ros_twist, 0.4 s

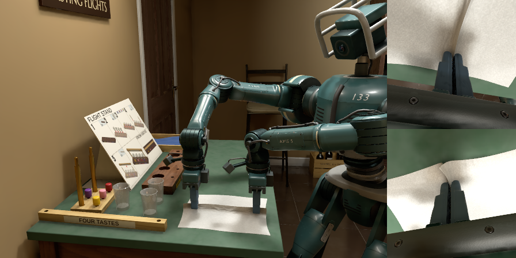R 554 -178 19, -1 0 -100, -68 -73 0, 2. L 420 -48 20, 0 0 -100, -67 -74 0, 2. Base. Camera 1032 596 488, -51 -82 -25, -85 53 -3

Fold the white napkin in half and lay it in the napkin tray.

right_twist: {linear: {x: -0.001, y: 0.001, z: 0.108}, angular: {x: 0.00, y: 0.00, z: 0.00}}
right_gripper: {position: 0.001}
left_twist: {linear: {x: 0.001, y: 0.000, z: 0.108}, angular: {x: 0.00, y: 0.00, z: 0.00}}
left_gripper: {position: 0.001}
cmd_vel: {linear: {x: 0.000, y: 0.000}, angular: {z: 0.000}}
